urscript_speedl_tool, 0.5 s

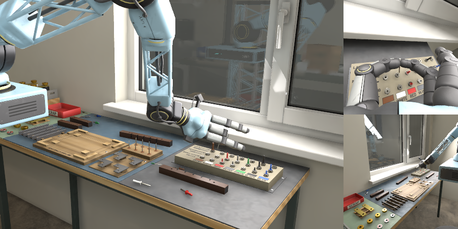R 180 415 1170, 75 51 41, 60 -28 -75, 0, tips 0 -13 157, 30 95 176, 0 7 160, -30 96 176. Camera 509, 1 27 96, 100 -2 0

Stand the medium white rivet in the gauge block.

speedl(in_tool([-0.002, 0.001, 0.020, -0.06, 0.08, 0.16]), a=5)
rq_move(255)
set_thumb([0.000, 0.000, 0.000])
set_index([0.000, 0.000, 0.000])
set_middle([0.000, 0.000, 0.000])
set_ring([0.000, 0.000, 0.000])
